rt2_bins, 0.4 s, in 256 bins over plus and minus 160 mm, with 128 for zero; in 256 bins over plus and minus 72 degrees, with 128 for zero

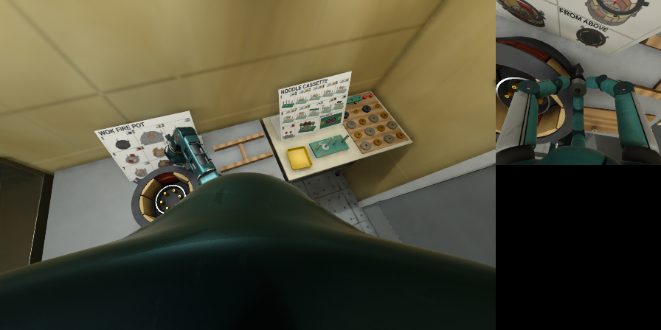R 450 289 137, 0 -1 -100, 7 -100 1, 29, tips 0 -24 151, 19 11 151, -20 11 152. Base. Camera 90 -1 911, 41 -1 -91, -2 -100 0

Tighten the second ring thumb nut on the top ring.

0 128 128 128 128 128 215 184 128 126 129 129 129 129 127 128 128 128 128 128
